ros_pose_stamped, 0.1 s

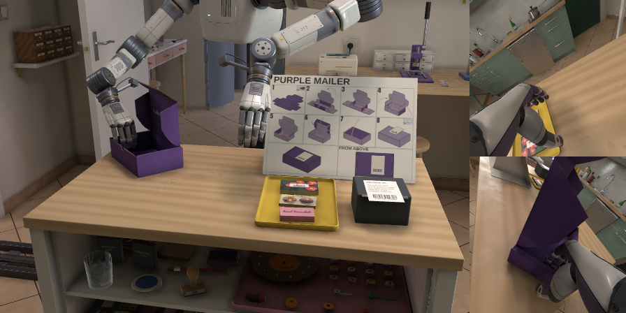R 550 10 36, -11 2 -99, 17 99 0, 30, tips 15 12 124, 21 61 126, 4 53 125, -12 54 122, -27 58 109. L 480 468 152, 7 -10 -99, -78 -62 1, 82, tips 15 2 125, 21 -96 125, 4 -95 125, -12 -96 122, -28 -97 106. Base. Camera 1350 1331 541, -65 -68 -34, -72 70 -1
right_pose: {position: {x: 0.5496, y: 0.0101, z: 0.0365}, orientation: {x: -0.084, y: -0.995, z: -0.004, w: 0.054}}
right_gripper: {position: 0.0300}
right_thumb: {thumb_x: 0.0151, thumb_y: 0.0118, thumb_z: 0.1243}
right_index: {index_x: 0.0211, index_y: 0.0610, index_z: 0.1257}
right_middle: {middle_x: 0.0041, middle_y: 0.0525, middle_z: 0.1249}
right_ring: {ring_x: -0.0125, ring_y: 0.0540, ring_z: 0.1220}
right_little: {little_x: -0.0273, little_y: 0.0583, little_z: 0.1093}
left_pose: {position: {x: 0.4795, y: 0.4683, z: 0.1517}, orientation: {x: 0.899, y: -0.434, z: 0.051, w: 0.028}}
left_gripper: {position: 0.0822}
left_thumb: {thumb_x: 0.0148, thumb_y: 0.0017, thumb_z: 0.1245}
left_index: {index_x: 0.0210, index_y: -0.0956, index_z: 0.1255}
left_middle: {middle_x: 0.0039, middle_y: -0.0954, middle_z: 0.1254}
left_ring: {ring_x: -0.0125, ring_y: -0.0959, ring_z: 0.1218}
left_little: {little_x: -0.0277, little_y: -0.0966, little_z: 0.1063}
base: {forward: 0.0000, left: 0.0000, turn_left: 0.000}

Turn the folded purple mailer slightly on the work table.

right_pose: {position: {x: 0.5498, y: 0.0101, z: 0.0359}, orientation: {x: -0.084, y: -0.995, z: -0.004, w: 0.054}}
right_gripper: {position: 0.0275}
right_thumb: {thumb_x: 0.0150, thumb_y: 0.0119, thumb_z: 0.1243}
right_index: {index_x: 0.0211, index_y: 0.0550, index_z: 0.1252}
right_middle: {middle_x: 0.0041, middle_y: 0.0527, middle_z: 0.1249}
right_ring: {ring_x: -0.0125, ring_y: 0.0508, ring_z: 0.1220}
right_little: {little_x: -0.0273, little_y: 0.0533, little_z: 0.1093}
left_pose: {position: {x: 0.4788, y: 0.4708, z: 0.1515}, orientation: {x: 0.903, y: -0.427, z: 0.045, w: 0.023}}
left_gripper: {position: 0.0816}
left_thumb: {thumb_x: 0.0149, thumb_y: 0.0016, thumb_z: 0.1245}
left_index: {index_x: 0.0210, index_y: -0.0950, index_z: 0.1254}
left_middle: {middle_x: 0.0037, middle_y: -0.0952, middle_z: 0.1253}
left_ring: {ring_x: -0.0124, ring_y: -0.0956, ring_z: 0.1217}
left_little: {little_x: -0.0277, little_y: -0.0969, little_z: 0.1066}
base: {forward: 0.0000, left: -0.0001, turn_left: -0.001}
